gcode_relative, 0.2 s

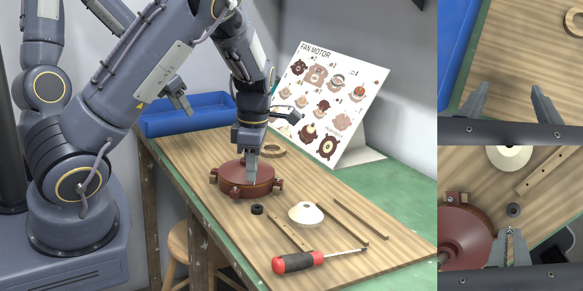R 447 -98 102, 0 0 -100, -61 -79 0, 8. L 436 291 135, 47 7 -88, 15 -99 0, 59. Base. Camera 9 -875 568, 38 83 -41, 91 -42 0

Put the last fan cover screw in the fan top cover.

T1 G91 G1 X-5.6 Y46.4 Z4.7 A0.0 B0.0 C0.0 S0.0
